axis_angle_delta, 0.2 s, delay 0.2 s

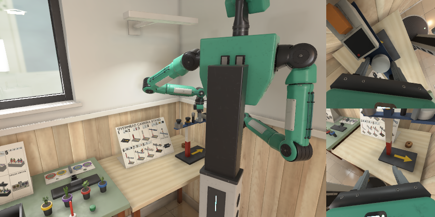R 229 134 230, -20 74 -64, 97 26 1, 69. L 351 329 288, -1 0 -100, -88 -47 1, 63. Base. Camera -973 -241 766, 80 54 -26, 56 -83 -3

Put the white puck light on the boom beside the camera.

right position: 0.0 0.0 0.0
left position: 0.0 -0.1 3.9
base: 0.0 0.0 0.0
